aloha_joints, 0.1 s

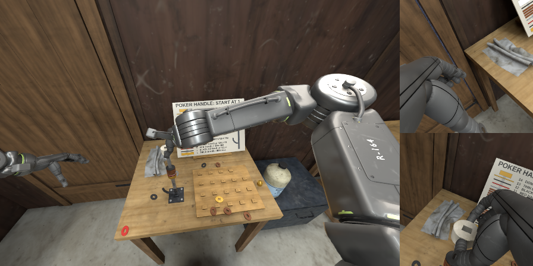R joints 111 30 -100 125 61 -66 118, 463 30 302, 5 44 -90, 100 -8 1, 14, tips 14 20 91, 14 56 91, 6 38 52, -8 35 47, -18 35 43. L joints 110 78 -120 94 117 -43 -6, 521 371 202, -9 -33 -94, -97 26 0, 81, tips 13 10 103, 18 -89 104, 3 -90 105, -11 -90 102, -24 -88 86. Torso joints 720. Base. Camera 138 -16 622, 76 -16 -62, -21 -98 0
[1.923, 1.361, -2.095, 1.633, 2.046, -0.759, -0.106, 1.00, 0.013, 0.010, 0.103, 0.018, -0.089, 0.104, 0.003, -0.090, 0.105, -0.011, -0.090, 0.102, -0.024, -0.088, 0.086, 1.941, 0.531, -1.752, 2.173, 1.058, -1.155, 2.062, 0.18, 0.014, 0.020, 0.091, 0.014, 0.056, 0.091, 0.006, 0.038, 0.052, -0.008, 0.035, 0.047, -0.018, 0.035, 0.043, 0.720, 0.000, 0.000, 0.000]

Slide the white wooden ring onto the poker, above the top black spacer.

[1.924, 1.361, -2.095, 1.633, 2.046, -0.761, -0.105, 1.00, 0.013, 0.010, 0.103, 0.018, -0.089, 0.104, 0.003, -0.090, 0.105, -0.011, -0.090, 0.102, -0.024, -0.088, 0.086, 1.926, 0.526, -1.781, 2.180, 1.017, -1.141, 2.087, 0.00, 0.014, 0.027, 0.088, 0.015, 0.048, 0.088, 0.006, 0.038, 0.052, -0.009, 0.035, 0.047, -0.018, 0.035, 0.042, 0.719, 0.000, 0.000, 0.000]
